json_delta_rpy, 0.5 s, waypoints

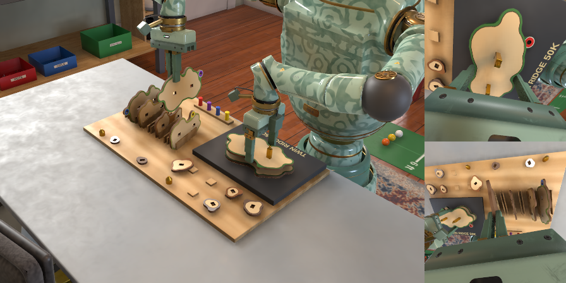R 533 -160 204, 10 16 -98, 28 -95 -13, 5. L 424 68 62, 0 0 -100, -99 -17 0, 84. Base. Camera 1154 757 755, -53 -64 -56, -78 62 3

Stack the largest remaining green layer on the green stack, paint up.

{"right": {"position": {"x": -16.6, "y": 12.2, "z": 7.2}, "rotation": {"roll": 14.5, "pitch": 4.5, "yaw": -6.4}, "grip": 0.01}, "left": {"position": {"x": -0.3, "y": 0.3, "z": -3.5}, "rotation": {"roll": -0.1, "pitch": 0.3, "yaw": 0.1}, "grip": 0.89}, "base": {"forward": 0.0, "left": 0.1, "turn_left": 0.0}}
